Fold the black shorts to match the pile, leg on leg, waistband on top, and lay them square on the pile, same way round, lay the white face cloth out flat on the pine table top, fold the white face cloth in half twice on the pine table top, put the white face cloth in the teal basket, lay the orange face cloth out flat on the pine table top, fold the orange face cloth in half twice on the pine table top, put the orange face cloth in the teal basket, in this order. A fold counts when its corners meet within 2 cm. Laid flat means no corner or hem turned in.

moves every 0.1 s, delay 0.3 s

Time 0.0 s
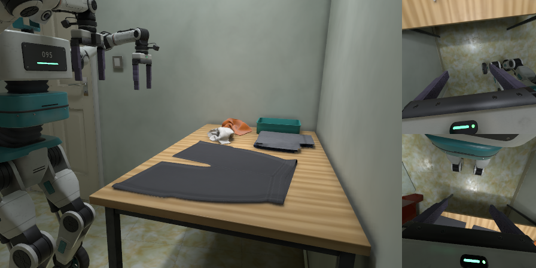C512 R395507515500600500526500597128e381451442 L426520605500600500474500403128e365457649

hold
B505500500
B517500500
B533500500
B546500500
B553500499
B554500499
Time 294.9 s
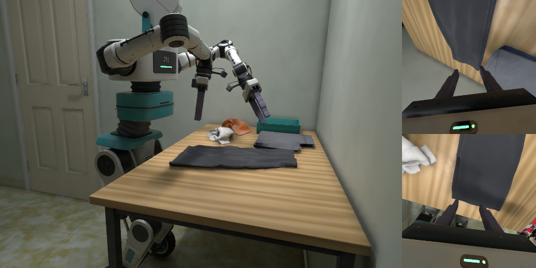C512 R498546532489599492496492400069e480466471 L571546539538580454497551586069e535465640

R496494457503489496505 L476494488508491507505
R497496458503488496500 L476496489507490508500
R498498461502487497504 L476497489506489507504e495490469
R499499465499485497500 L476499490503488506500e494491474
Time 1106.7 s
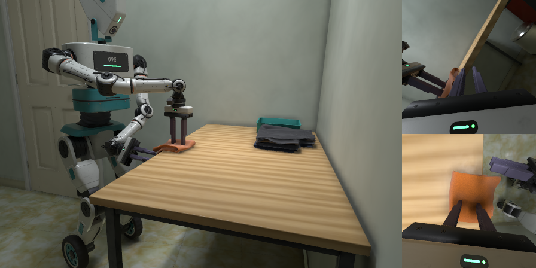C512 R476580555500600500412501547044e402511541 L450589532584498446466576445022e421554629

L499505500488502506500
L500504500491502505500
L500502499
L501501500499500501500
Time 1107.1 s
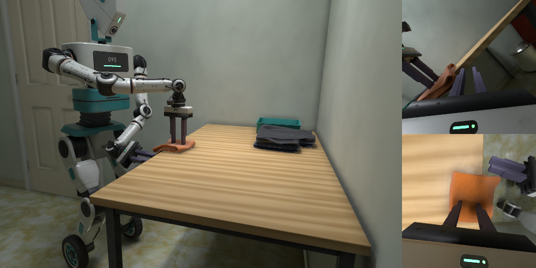C512 R476580555500600500412501547044e402511541 L450591532582495443456558431022e420555629

hold
hold
L500499500504500498503
L500498499507499496506
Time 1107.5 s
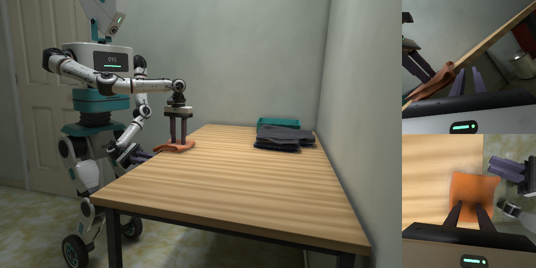C512 R476580555500600500412501547044e402511541 L450592532581494442452550428022e419555628

L500497499511498494500
L499497499513498492511
L500497500514498491500
L500496500515498491504
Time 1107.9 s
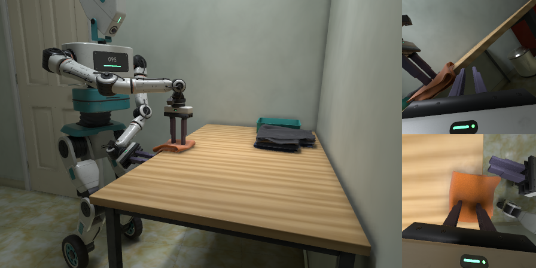C512 R476580555500600500412501547044e402511541 L450592532582495443454555430022e419555629

L500496499515498492500e505497497
L501496500515498492504
L501496499514498491500
L501496500514498491505
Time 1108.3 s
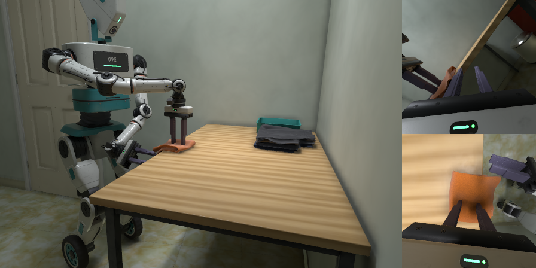C512 R476580555500600500412501547044e402511541 L449591531583496444464574442037e419555628

L500495500514498492500
L500496500515498492505
L500496500515498492500
L501495500514498492518
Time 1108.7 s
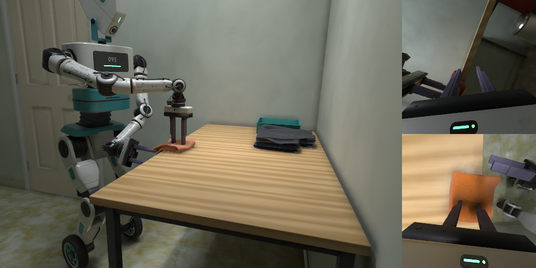C512 R476580555500600500412501547044e402511541 L450589531584497446477588460046e421554627

L503495502514497492500
L506495504514496493510
L508496508513496494500
L509497513510496496500
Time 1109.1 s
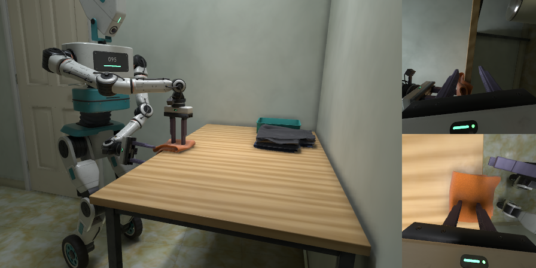C512 R476580555500600500412501547044e402511541 L450587531585499448489597480070e421553626

L509499517505497498500
L509500519501498499500
L509500520500498500500
L508500520500498500500e513502513
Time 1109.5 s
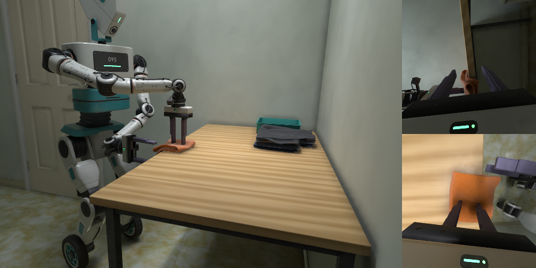C512 R476580555500600500412501547044e402511541 L453585535588500453499600499080e424553627

L509500520500498499500
L509500520499498499500
L508500520
L508499519500499500497
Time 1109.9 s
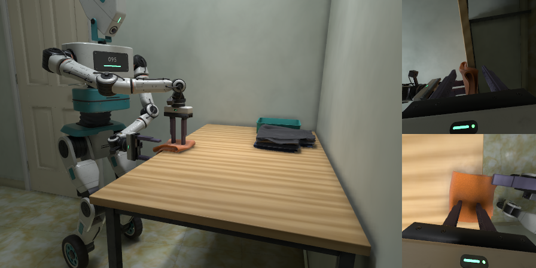C512 R476580555500600500412501547044e402512541 L457585543589501455499600500080e429555634

L509498519
L509498518500500500495
L508499515
L505499511500500500491
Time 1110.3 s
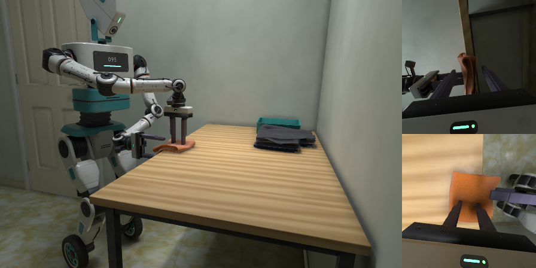C512 R476580555500600500412501547044e402512541 L460585552590500457500600500080e434555641

L503497506
L501495502500499500491
L500493500
L498494499500500501492
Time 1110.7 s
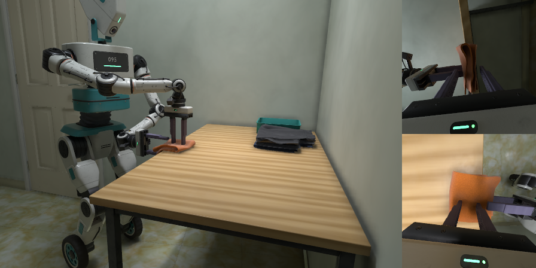C512 R476580555500600500412501547044e402512541 L464584558590500457500600500066e439555647

L499495500501500502500
L499495501501500502494
L499495501501500503500
L500495500502500504497e506497500
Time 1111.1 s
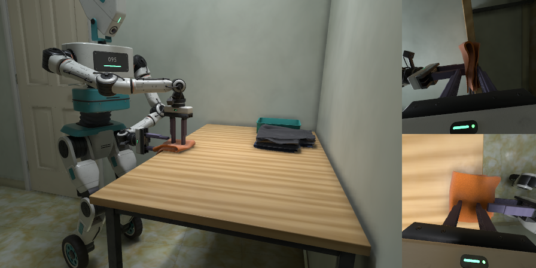C512 R476580555500600500412501547044e402512541 L463582559590501457499600500049e440555648

L500495500502500504500
R500500500500500500503 L500497500502500504500
R500496500 L500499500501500503500
R500490500500500500507 L500500499501500502500
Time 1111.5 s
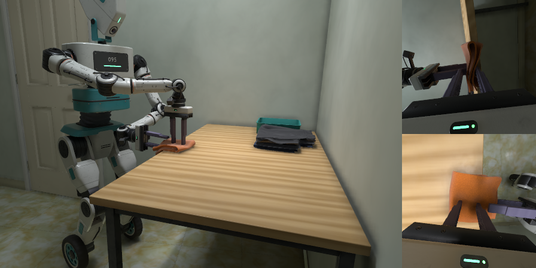C512 R476580555500600500412501547044e402512541 L463579559590506457494600503040e442554649

R500481500
R501475498500499499507 L500500500
R501472488499497497500
R501473478498496494505
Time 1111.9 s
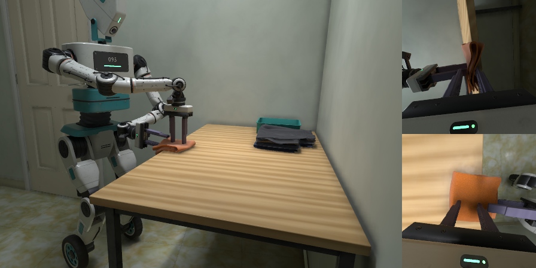C512 R476578555500600499412501547051e402511540 L463579559590512457489599505040e443554649

R501478470498495493500
R501482466498495494505
R500485464499496494500
R498486464499496494505
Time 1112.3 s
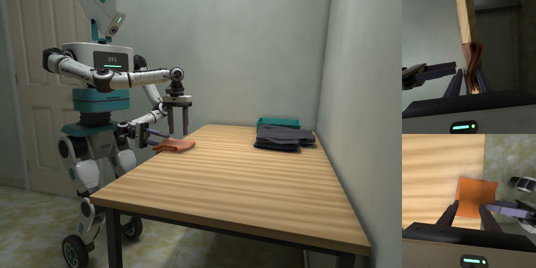C512 R476566550506600498410506544063e400508534 L463579559590512457489599505040e443554649

R494487464498496494500
R491487465498496494503
R488488466498496494500
R486487467499496495503e474497474
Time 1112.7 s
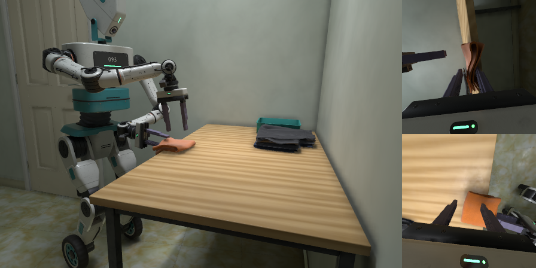C512 R476559535515599496409516538073e393507522 L463579559590512457489599505040e443554649

R483487468499496495500
R481487469498496495504
R479489471498496495500
R477490472499496495500
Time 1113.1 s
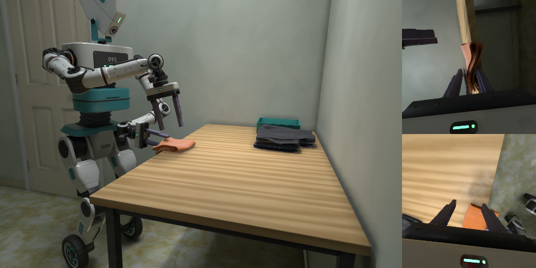C512 R471553520525597495408525531079e383507511 L463579559590512457489599505040e443554649

R475491474499496495500
R473491475499496495505
R472491477499496495500
R471492478499497495503
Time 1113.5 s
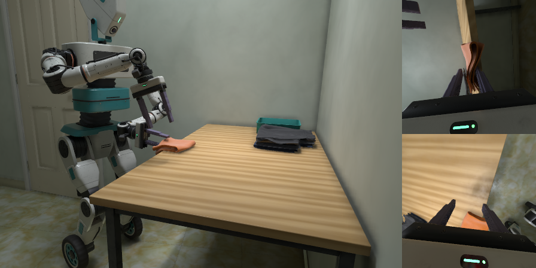C512 R462548507533594494409533525083e368507501 L463579559590512457489599505040e443554649

R470493479499497496500
R468494480499497496503
R468495482499497496500
R467496483499497496500
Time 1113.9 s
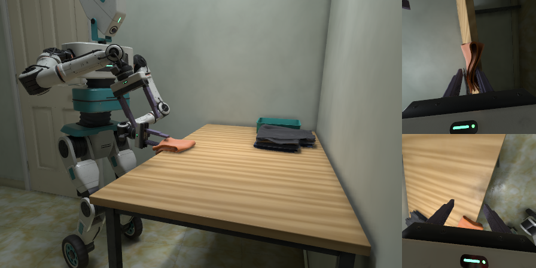C512 R449544497541591494411541519091e351508495 L463579559590512457489599505040e443554649

R466496484499497496500
R465496484499497496504
R465497485499497496500
R466498487499497496500
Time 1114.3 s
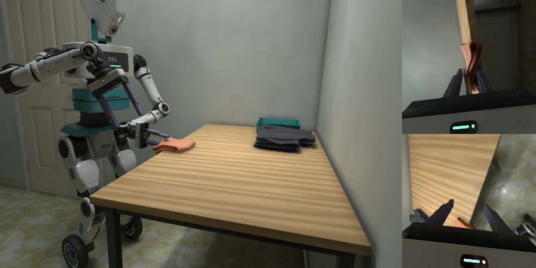C512 R435542489547588494413548514094e332507492 L463579559590512457489599505040e443554649

R469499489499497497500
R473500491499497498500
R481500494500498498500
R487500496500499499503
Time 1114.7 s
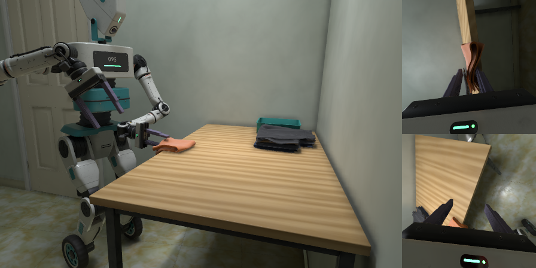C512 R420540483553584494416554509098e311502494 L463579559590512457489599505040e443554649

R493500498
hold
hold
hold
